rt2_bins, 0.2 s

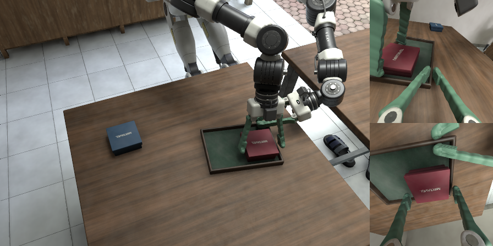R 867 -185 53, 33 -7 -94, 21 98 0, 116. L 763 -125 28, -20 -88 -42, -98 22 0, 7. Camera 1281 -614 825, -59 24 -77, 37 93 0

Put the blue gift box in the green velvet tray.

0 125 124 146 131 130 124 17 128 128 128 128 128 128 246
